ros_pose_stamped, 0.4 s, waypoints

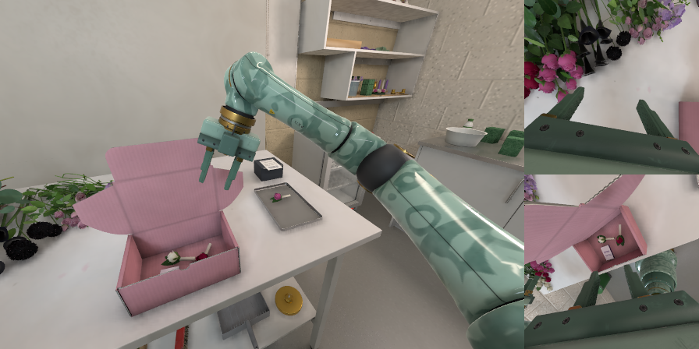R 541 -97 1162, 9 38 -92, -31 -87 -39, 44. L 619 425 1086, 51 -5 -86, -8 -100 1, 94. Base. Head -24 27. Camera 167 -38 1360, 81 -37 -45, -41 -91 0
right_pose: {position: {x: 0.5412, y: -0.0972, z: 1.1624}, orientation: {x: -0.967, y: 0.160, z: -0.012, w: 0.197}}
right_gripper: {position: 0.0439}
left_pose: {position: {x: 0.6190, y: 0.4252, z: 1.0859}, orientation: {x: 0.964, y: -0.037, z: 0.264, w: 0.016}}
left_gripper: {position: 0.0935}
base: {forward: 0.0000, left: 0.0000, turn_left: 0.000}
head: {pan: -0.427, tilt: 0.467}

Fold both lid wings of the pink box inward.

right_pose: {position: {x: 0.5567, y: -0.1718, z: 1.1618}, orientation: {x: -0.879, y: 0.393, z: 0.085, w: 0.256}}
right_gripper: {position: 0.0468}
left_pose: {position: {x: 0.6280, y: 0.3528, z: 1.0959}, orientation: {x: 0.914, y: -0.258, z: 0.290, w: 0.115}}
left_gripper: {position: 0.0772}
base: {forward: 0.0000, left: 0.0002, turn_left: 0.000}
